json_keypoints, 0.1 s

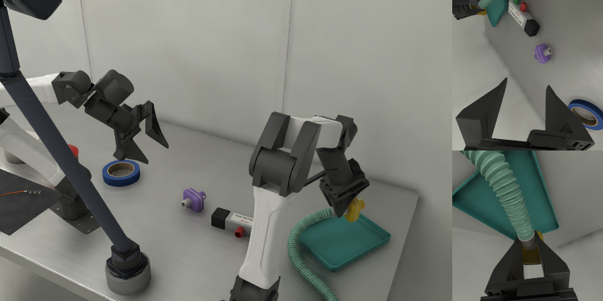R 441 -281 941, 36 -27 -89, 56 83 -2, 27. L 209 122 1057, 65 -35 -68, -37 63 -68, 75. Camera -454 -655 1672, 66 54 -52, 64 -77 1
{"right": {"points": [397.5, -249.0, 1048.5, 427.6, -300.5, 941.7, 454.0, -261.4, 940.8]}, "left": {"points": [130.9, 164.4, 1137.8, 191.0, 152.2, 1024.2, 226.2, 92.2, 1089.0]}}

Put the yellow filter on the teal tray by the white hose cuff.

{"right": {"points": [398.2, -249.4, 1047.6, 431.7, -297.6, 941.3, 452.6, -266.9, 940.5]}, "left": {"points": [131.0, 164.3, 1137.6, 191.1, 152.2, 1024.0, 226.3, 92.2, 1088.8]}}
